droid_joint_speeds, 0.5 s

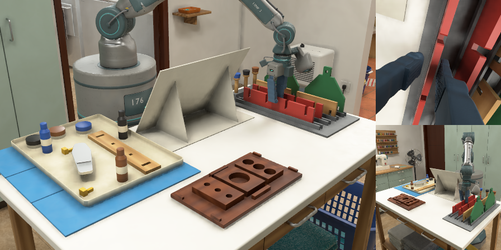R joints -30 53 80 0 48 31, 593 330 928, -1 -1 -100, 1 100 -1, 23. Torso joints 264. Base. Camera 1470 -979 1513, -66 63 -41, 69 72 -1

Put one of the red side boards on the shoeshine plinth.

[0.01, 0.04, 0.01, 0.00, -0.05, -0.01, 0.74, 0.000, 0.000, 0.000, 0.000]
